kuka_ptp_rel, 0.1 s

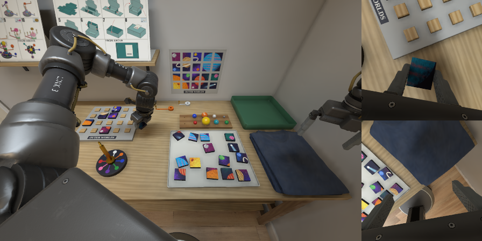R joints 125 20 -125 83 -72 35 149, 589 -232 270, 0 0 -100, 0 -100 0, 110. L joints 114 44 -141 107 -73 -7 52, 482 487 91, 3 40 -92, 100 -10 0, 44. Torso joints 708. Base. Head 29 43. Camera 123 40 609, 64 35 -68, 48 -88 0

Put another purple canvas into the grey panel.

R: PTP_REL {A1 0.01, A2 -0.02, A3 -0.02, A4 -0.06, A5 -0.01, A6 0.04, A7 -0.05}
L: PTP_REL {A1 -0.41, A2 3.42, A3 1.61, A4 -1.02, A5 0.24, A6 -2.24, A7 -7.82}
L: GRIP(41.4)
